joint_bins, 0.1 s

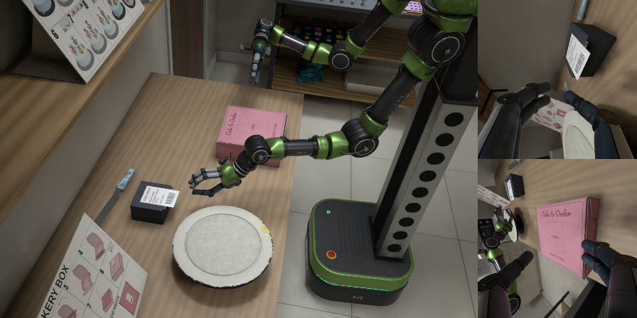R joints 13 20 84 87 -99 100, 594 -126 218, 9 70 -71, -2 -71 -71, 74, tips 0 -46 145, 12 44 146, -12 45 146. L joints 17 17 78 -6 -58 6, 737 443 145, 90 37 -22, -22 -4 -97, 19, tips 0 19 145, 12 -18 147, -12 -18 147. Torso joints 679. Base. Camera 559 1460 1221, 3 -74 -68, -99 -9 5

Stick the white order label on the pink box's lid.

128 128 128 128 128 128 148 128 128 128 128 128 128 128 128 128 127 132 112 128 144 131 38 128 128 128 128 128 128 128 128 128 128 128 128 128
